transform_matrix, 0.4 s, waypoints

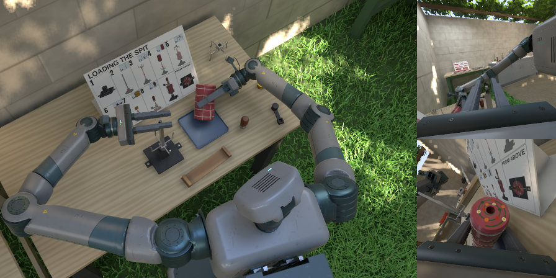R 652 -8 788, -23 92 -31, 51 -16 -85, 72. L 494 158 1044, -11 -99 2, -99 11 0, 30. Base. Camera -117 276 2338, 36 -16 -92, -27 -96 6
right matrix: 0.830 0.509 -0.227 0.652 0.349 -0.156 0.924 -0.008 0.435 -0.847 -0.307 0.788; gripper: 0.072
left matrix: 0.000 -0.994 -0.107 0.494 0.023 0.107 -0.994 0.158 1.000 -0.002 0.023 1.044; gripper: 0.030
base: 0.000 0.000 0.000

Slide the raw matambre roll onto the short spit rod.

right matrix: 0.804 0.436 -0.405 0.650 0.474 -0.058 0.878 0.006 0.359 -0.898 -0.253 0.934; gripper: 0.070
left matrix: -0.001 -0.994 -0.107 0.493 0.023 0.107 -0.994 0.158 1.000 -0.003 0.023 1.044
